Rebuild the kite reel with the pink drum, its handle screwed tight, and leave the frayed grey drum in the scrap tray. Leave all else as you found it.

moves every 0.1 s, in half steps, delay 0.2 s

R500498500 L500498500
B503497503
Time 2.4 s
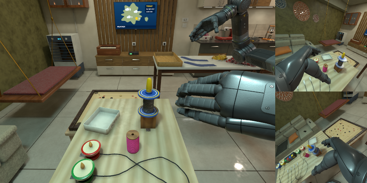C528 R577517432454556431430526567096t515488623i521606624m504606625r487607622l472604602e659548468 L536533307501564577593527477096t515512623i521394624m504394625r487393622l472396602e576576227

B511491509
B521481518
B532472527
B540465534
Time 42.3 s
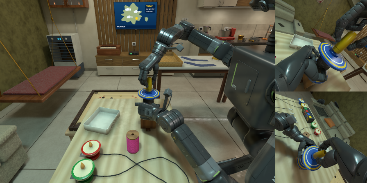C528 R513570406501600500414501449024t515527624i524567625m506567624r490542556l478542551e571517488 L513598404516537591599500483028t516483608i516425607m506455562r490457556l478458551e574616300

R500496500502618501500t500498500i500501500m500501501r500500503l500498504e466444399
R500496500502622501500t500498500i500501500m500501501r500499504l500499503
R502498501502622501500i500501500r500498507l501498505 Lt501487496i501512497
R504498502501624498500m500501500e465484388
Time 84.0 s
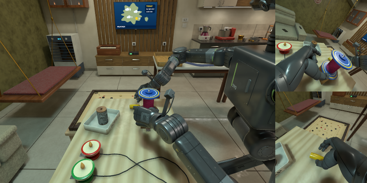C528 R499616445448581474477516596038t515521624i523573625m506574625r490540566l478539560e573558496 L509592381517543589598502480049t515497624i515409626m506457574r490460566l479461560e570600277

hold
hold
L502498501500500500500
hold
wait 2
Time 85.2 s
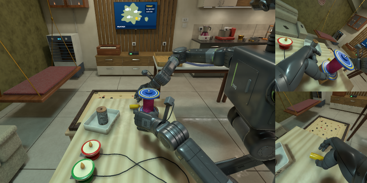C528 R499616445448581474477515596038t515521624i523573625m506574625r490540566l478539560e573558496 L509594381516537591599500483049t515497624i515409626m506457574r490460566l479461560e575604277

Lt500501500i500499500m500500501
Lt500504500i502495500m499499511
Lt500509500i505490500m499489532
Lt500512499i507488499m499460547
Lt500510498i507491498m501441537
Lt500506499i504496499m501453518
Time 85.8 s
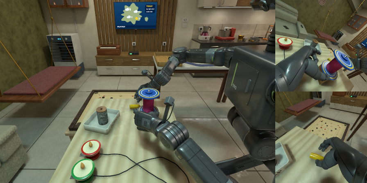C528 R499616445448581474477515596038t515521624i523573625m506574625r490540566l478539560e573558496 L509594381516538591599500483069t515506624i520398625m505445608r490460566l479461560e575604277

Lm501472502
hold
hold
hold
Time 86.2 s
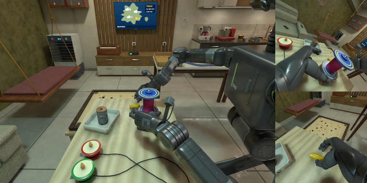C528 R499616445448581474477515596038t515521624i523573625m506574625r490540566l478539560e573558496 L509594381516538591599500483096t515512623i523395625m506396626r490460566l479461560e575604277

R497514497
R492530494
R490542493m500499500
R493540497t500503500i500497500m500498500
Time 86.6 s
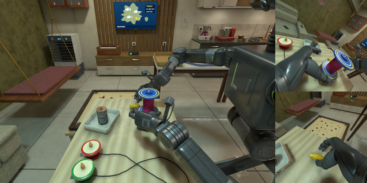C528 R498618444448581474476515596038t515521624i523573625m506574625r490540566l478539560e573559495 L509594381516538591599500483096t515512623i524394624m506393625r490460566l479461560e575604277

R495536498t500508500i500492500m500492500
R499530497t500512500i500488500m500489500
R500516500t500511500i500490500m500489500
Rt500504500m500495500
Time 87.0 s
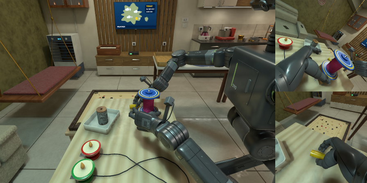C528 R496626444448581474477515596023t515527624i523566626m506567625r490540566l478539560e571564492 L509594381516538591599500483096t515512623i524394624m506393625r490460566l479461560e575604277

R503502499500498500500t500504498i500499499m500500499r500500499
R501498498t501511496i499497498m500498498r500500498l501500498
R501478498t501517494i499494497m500495497r500500497
R502454501i499492498r500500497l501501497
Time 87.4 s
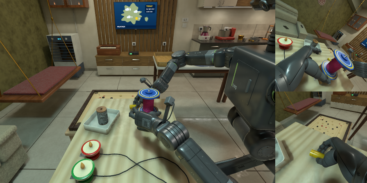C528 R496627443447581474476515596020t515528624i524564625m506565625r490540565l479539559e571564492 L509594381516538591599500483096t515512623i524394624m506393625r490460566l479461560e575604277

R501436503503498499500t501513496m500493497r500500497
R501434503505496498500t500504499m500497499r500500497l501500497
R499436502513488495500t500502500i500498499m500498500r500500497l500500498
R499452502517486492500t499491505i501503502m500501503r500500504l500499504
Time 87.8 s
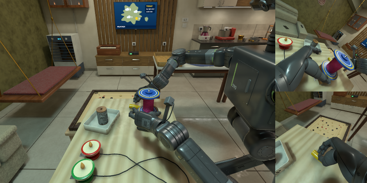C528 R496618444448582474475514596000t516543620i523556623m506559622r490540562l479540556e571561494 L509594381516537591599500483096t515512623i524394624m506393625r490460566l479461560e575604277

R500472500513490495500t499492503i500503501m500503502l500500504
Rt499491503i501505502m500503502l500500504
Rt500497501i500501501m500500501
R502498501499502497500t500493501i500505501m500504501
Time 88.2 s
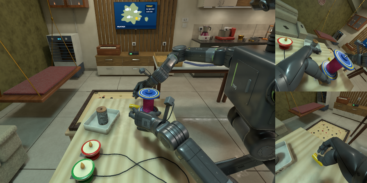C528 R496611444453585478469507595007t515537623i523558625m506560625r490540565l479539559e570555494 L509594381516537591599500483096t515512623i524394624m506393625r490460566l479461560e575604277

R502496501497506492500t500489501i500510500m500509500
R499494502496510485500t500486500i500514500m500514500
R497494501495514476500
R497494501493516471500
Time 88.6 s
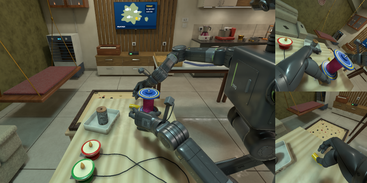C528 R496611444455587478471510595024t515527625i524566626m506566625r490540566l479539560e570555493 L509594381516538591599500483096t515512623i524394624m506393625r490460566l479461560e575604277

R496494498493518471500t500498500
R497498501492518468500
R497500501492518468500
R497506503492518468500
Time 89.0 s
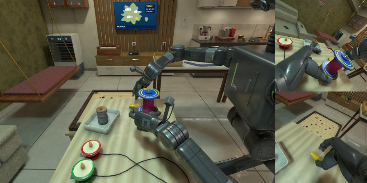C528 R496610444470593478485518597040t515519624i524574626m506575625r490540566l479539560e566553489 L509594381516538591599500483096t515512623i524394624m506393625r490460566l479461560e575604277

R497520501494518469500
R499532502493518471500
R500538500494514475500
R500538500495510482500
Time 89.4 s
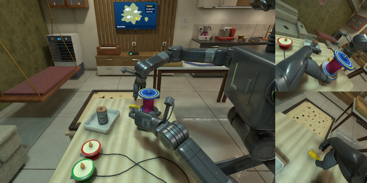C528 R496614444490597476504525597040t515519624i524574626m506575625r490540566l479539560e559554481 L509594381516538591599500483096t515512623i524394624m506393625r490460566l479461560e575604277

R499542497498506490500
R499544497t500502500i500498500m500499500
R500540496t501507499i500496499m500497499r500500499l500500499
R502532496t500503500i500496500m500496500r500501500l500499500
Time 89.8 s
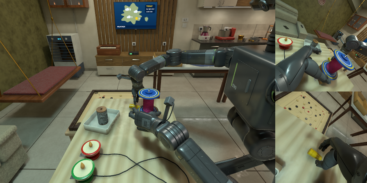C528 R495622444498597474511526596040t515519624i524574626m506575625r490540566l479539560e558557478 L509594381516538591599500483096t515512623i524394624m506393625r490460566l479461560e575604277

R503520499t500507500i500492500m500492500
Rt500510500i500489500m500489500r500500501
Rt500510500i500495500m500489500
R503498499t500498500i500499500m500495500l500501500
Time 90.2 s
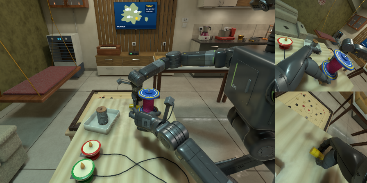C528 R495628443497597474511526596024t515527624i524566626m506566625r490541566l479538560e557560476 L509594381516538591599500483096t515512623i524394624m506393625r490460566l479461560e575604277

Rt500504499i499496499m500499499
R503496499t501511497i499493498m500497498r500500497l501501498
R502488501t501518495i499491498m500495497l501500497
R502480501r500500497l501500497
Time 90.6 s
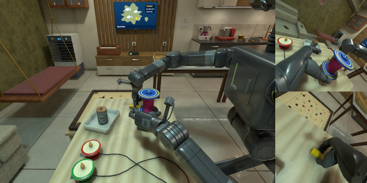C528 R495628443497597474511526596023t515526625i524565626m506564626r490540566l478539560e557560476 L509594381516538591599500483096t515512623i524394624m506393625r490460566l479461560e575604277

R501472503t502517495i499491497m500493497r500500497l501500497
R500470504500496500500r500500497
R500474509502488501500r500500497l500500498
R502482510504478502500r500500497l500500498
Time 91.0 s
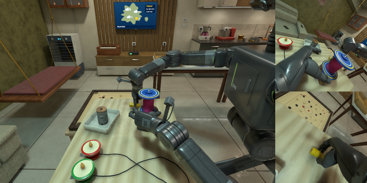C528 R495623444497597474510526596021t515528624i524564626m507564625r490540561l479539555e557558477 L509594381516537591599500483096t515512623i524394624m506393625r490460566l479461560e575604277

R501488512504468502500
R500492509503462503500r500501497l500501498
R501494512505460504500
R502496510505460502500
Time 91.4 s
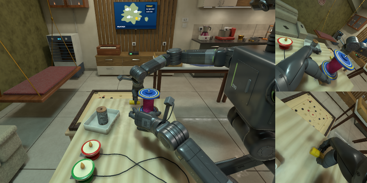C528 R495621446501597476491524597021t515528624i524564625m507564625r491540558l479540553e559556480 L509594381516537591599500483096t515512623i524394624m506393625r490460566l479461560e575604277

R501496513505460502500m499492497r499501499l500501499
R501498512504460502500
R501498513503460503500
R501498512503460503500r500502499l500501499
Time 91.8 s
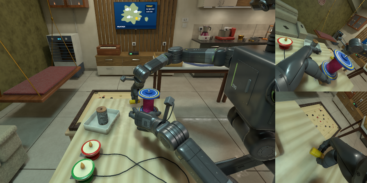C528 R495621448506598480465520591021t515528624i524564625m506564625r490541557l478541552e562555484 L509594381516537591599500483096t515512623i524394624m506393625r490460566l479461560e575604277

R501496513505460504500
R502498514505460502500
R503498512505460502500
R501498512504460502500
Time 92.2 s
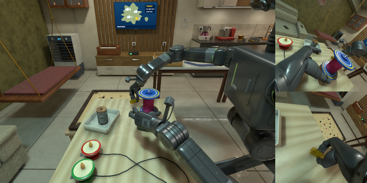C528 R495621450508598484443517581021t515528624i524564625m506564625r490543556l478542551e565554488 L509594381516538591599500483096t515512623i524394624m506393625r490460566l479461560e575604277

R500498509503460503500
R501500512503462503500
R503502508505464504500
R503504508504470502500
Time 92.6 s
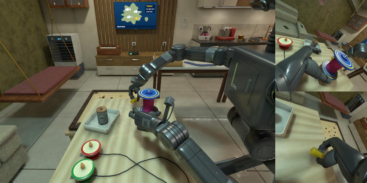C528 R495621453510599490421514560021t515528624i524564625m506564625r490543556l478542551e570553493 L509594381516538591599500483096t515512623i524394624m506393625r490460566l479461560e575604277

R502514505502480501500
R501522507
R502526505500498500500t503516495
R502520501
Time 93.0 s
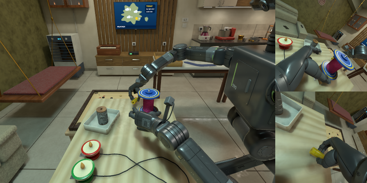C528 R496623455511599494413512548021t515528624i524564625m506564625r490543556l478542551e572553495 L509594381516538591599500483096t515512623i524394624m506393625r490460566l479461560e575604277

R503514499
R501508498
R502504501
hold
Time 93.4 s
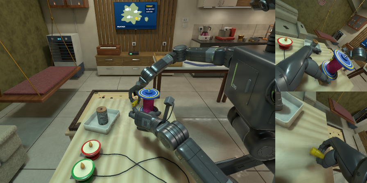C528 R496627455511599494413513547021t515528624i524564625m506563625r490543556l478542551e572555495 L509594381516538591599500483096t515512623i524394624m506393625r490460566l479461560e575604277

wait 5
R502500501
hold
hold
Rt501511498i499494499m500496499
R502498501t500503500i500499500m500499500
Rt500499500i500501500m500501500
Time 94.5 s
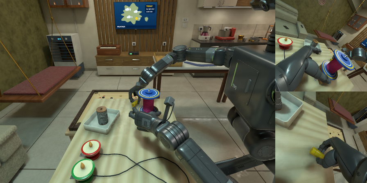C528 R496628455511599494413512548021t516528624i524564625m506563625r490543556l478542551e572555495 L509594381516538591599500483096t515512623i524394624m506393625r490460566l479461560e575604277

Rt500499500i500501500m500502500
Rt500499500i500502500m500502500
Rt500498500i500503500m500503500
Rt500493500i500507500m500508500r500499502l500499501
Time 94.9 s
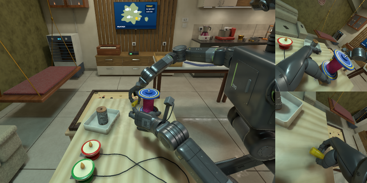C528 R496628455511599494413513548024t515526624i524566626m506565625r490543556l478542551e572555495 L509594381516538591599500483096t515512623i524394624m506393625r490460566l479461560e575604277

Ri500507500m500508500r500497503l501497503
Rt500496500r500499505l500499504
Rr500499504l500499503
Rl500499505
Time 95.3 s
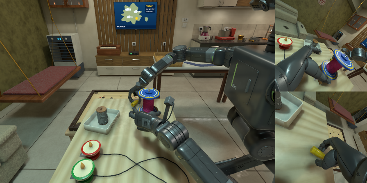C528 R496628455511599494413512548039t515519625i524573626m506573625r490541559l478540553e572555495 L509594381516538591599500483096t515512623i524394624m506393625r490460566l479461560e575604277

Rr500500502
Rr500500502l501499504
Ri499500500r500500502l501500502
R503496499499500502500r500500502
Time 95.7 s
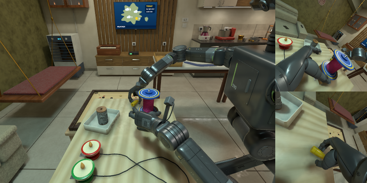C528 R496628455511599494413512548039t515519625i524574626m506574625r490541563l478539558e572555495 L509594381516538591599500483096t515512623i524394624m506393625r490460566l479461560e575604277

R504496502495500506500r500500502
R504498502487500514500r500500502
R505500504480502520500
R506500505475502522500
R506500505474502523500
